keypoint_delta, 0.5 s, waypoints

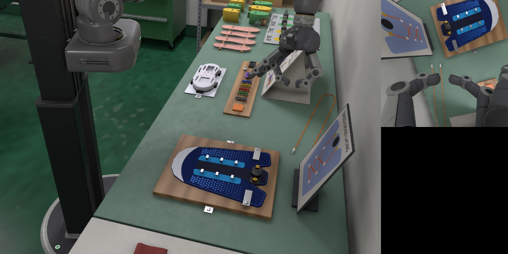R 319 538 1009, -8 95 -30, -80 12 58, 17, tips 0 -21 158, 30 125 157, 0 19 160, -30 125 157. Base. Camera 1566, 1 57 82, 100 -2 0

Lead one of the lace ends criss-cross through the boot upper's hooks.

R506563499501499498493499503t500501499i500500500m500500500r500500500 B500500500
